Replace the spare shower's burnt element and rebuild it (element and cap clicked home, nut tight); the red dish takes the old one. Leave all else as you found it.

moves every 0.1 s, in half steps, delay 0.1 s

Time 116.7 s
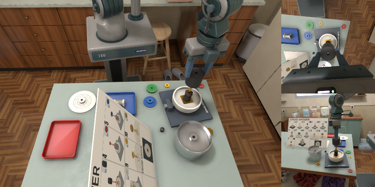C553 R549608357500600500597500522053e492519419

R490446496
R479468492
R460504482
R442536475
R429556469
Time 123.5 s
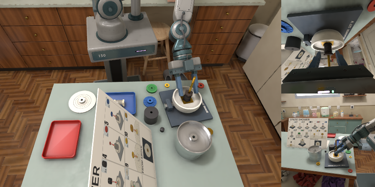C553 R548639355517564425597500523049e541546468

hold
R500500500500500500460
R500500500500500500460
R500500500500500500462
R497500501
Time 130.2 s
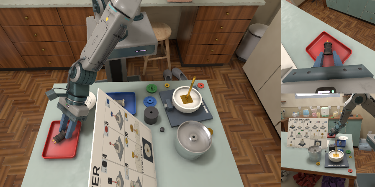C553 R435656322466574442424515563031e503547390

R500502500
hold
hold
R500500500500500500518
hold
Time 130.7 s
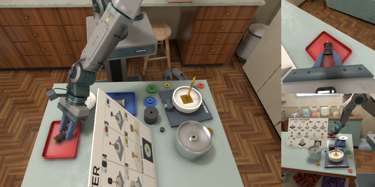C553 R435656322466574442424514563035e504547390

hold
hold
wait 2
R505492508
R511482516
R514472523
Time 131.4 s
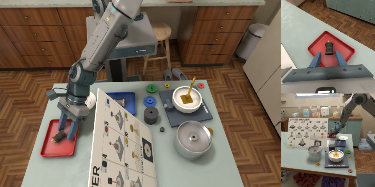C553 R436656322466574443424514564049e504546390

R513468525
R510466521503506499500
R510464521503514499500
R522472533503520502500
R536484551503524502500
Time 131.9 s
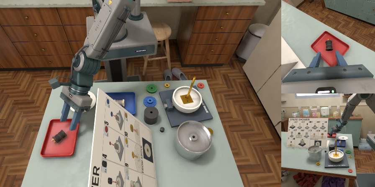C553 R439647328463575445428514568049e506537401

R552492571503528502500
R560496581505532503500
R570498580505534503500
R577498573506534502500
R583498560506536502500
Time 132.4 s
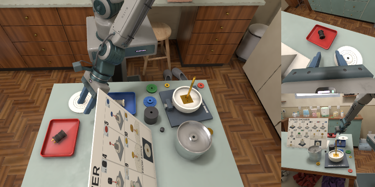C553 R452645345449575458445510583049e521537416

R592498546508536503500
R599500530508534503500
R603498518507532500500e530518528
R597498507506530499500
R591498503506528499500
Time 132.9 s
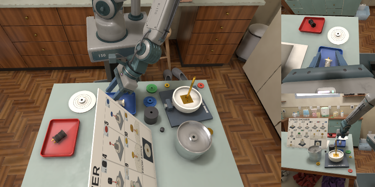C553 R475644356439576479473504596049e531539430

R569506503504524500500
R546514503504520500500
R524522503503514499500
R512524500503510499500
R502518501
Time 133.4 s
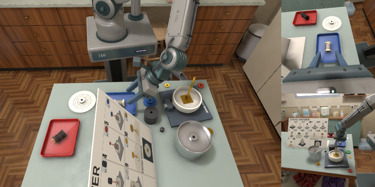C553 R491646357436577494492501600049e536545428

R500508500500504500500
hold
hold
hold
R489510498
R481520497
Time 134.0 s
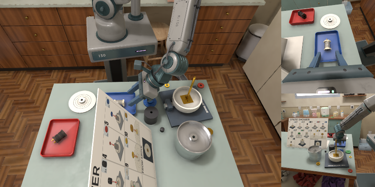C553 R492649357436577497495500600049e537547427

R476526497500502500500
R478524498
R479522499
R481520500
R486516500e505512492
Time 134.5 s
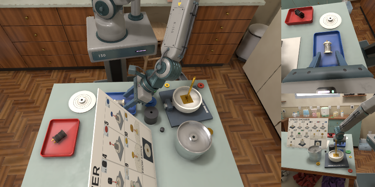C553 R486654357436577497496500600049e537550422

R493508500e505510496
R498502499
hold
R500500500500500500460
R500500500500500500460
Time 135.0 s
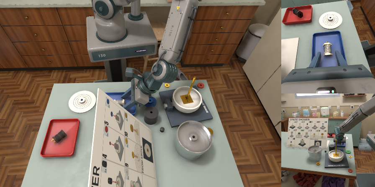C553 R484657357436577497496500600049e537551421

R500500500500500500466
hold
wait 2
R500482500
R500464500501502498500
R508450503499510487500
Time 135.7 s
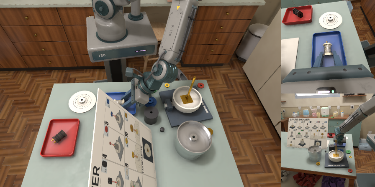C553 R485656357436577497496500600031e537551422

R520446506497522475500
R545440507491534461500
R569436506488540452500e431424523
R588432506484546447500
R598430505482548446500
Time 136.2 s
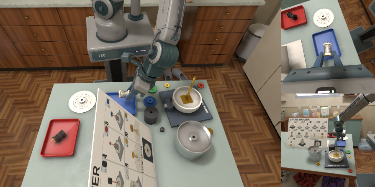C553 R493641358457590504518504598031e524534425

R601428505481548443500
R600426502479548444500
R600424499471548449500
R596424497464548456500e440454573
R595422496459548460500e445462579
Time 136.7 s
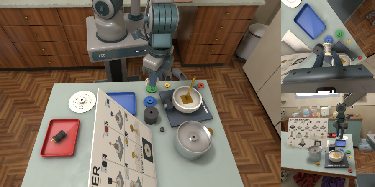C553 R519622358503600494559503581031e505518437

R591422494455548462500e455472578
R585424492456546465500
R578430493458542469500
R564448493465536473500
R548468495471530479500
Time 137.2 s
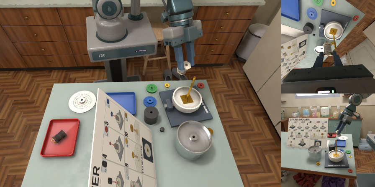C553 R541603357523585452587504548031e497512457

R528490497475526484500
R517506496476522489500
R508516495478520493500
R502522497482516495500
R501520498
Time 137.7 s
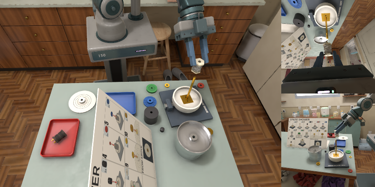C553 R549600356520568429596500527031e510518470

R500514500497504498500
R498506499
R500504500500500500500
hold
hold
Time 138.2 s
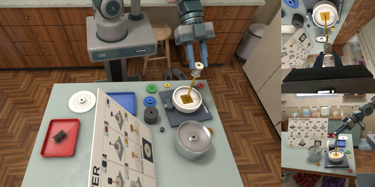C553 R549604356518564425597500523031e514521471

hold
hold
R498508499
R498514496501500498500
R498514496
R501512498
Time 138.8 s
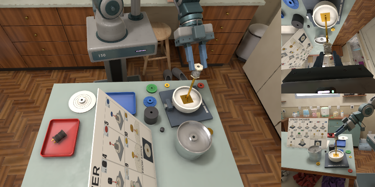C553 R549605355518564426597499523031e514521470

R502510501
R502510501
hold
hold
hold
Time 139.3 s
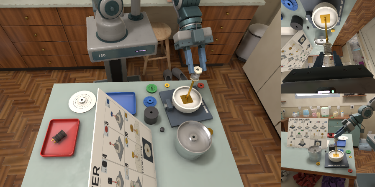C553 R549608355518565426597499523031e514521468

R500514500
R498530499
R498542499
R500544500
R499546502
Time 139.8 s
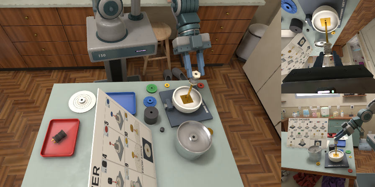C553 R549614355518565426597499523031e515521465

R500546500
R500542500
R500534500
R500520500
hold
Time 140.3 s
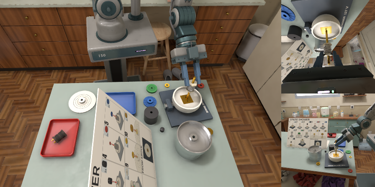C553 R549625355518565426597499523031e519523457

hold
hold
R500512500
R500526500
R499540502
R499542502
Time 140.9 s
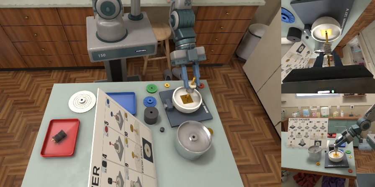C553 R549627355518565426597499523031e520524455

R499538502
R500530500
R500524500
R500518500
R500510500
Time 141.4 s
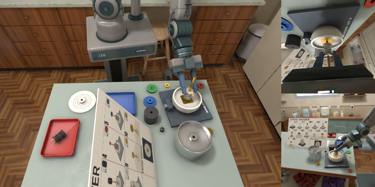C553 R548636355518565426597499523031e524527450

hold
hold
R500506500
R500514500
R500518500
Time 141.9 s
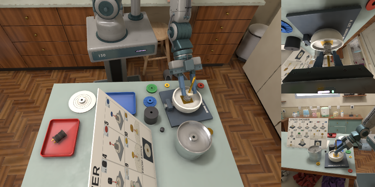C553 R548639355518565426597499523031e525528448

R499518502
R500520500
R500518500
hold
hold
R500514500
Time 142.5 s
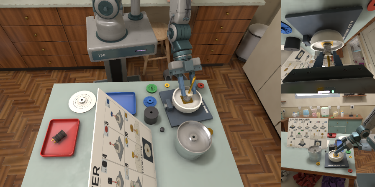C553 R548639355518563425597499523031e526529448

R500508500
R500502500
R500498500
hold
hold
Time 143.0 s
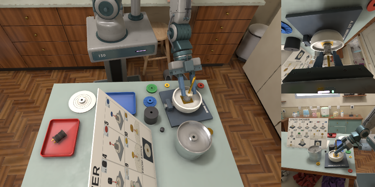C553 R548639355518565426597499523031e525529448

R500496500500502500518
hold
hold
hold
hold
hold
